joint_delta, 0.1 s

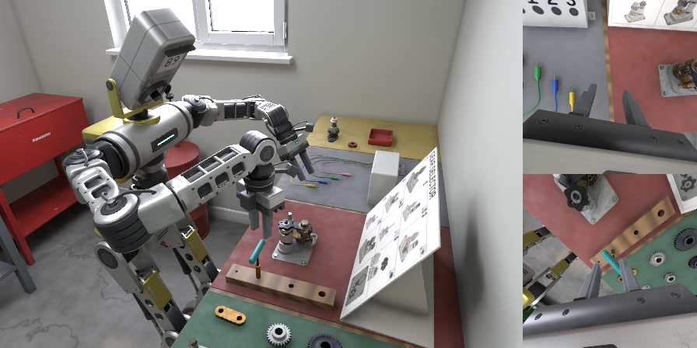R joints 94 33 -79 92 -86 104 -6, 466 -138 162, 0 0 -100, 91 -40 0, 32. L joints 57 66 -52 126 -118 79 42, 458 243 105, 53 -12 -84, -22 -98 1, 46. Torso joints 407. Camera 744 -725 680, -36 79 -50, 91 40 -3

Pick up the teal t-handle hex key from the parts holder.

R490521504515494499331500
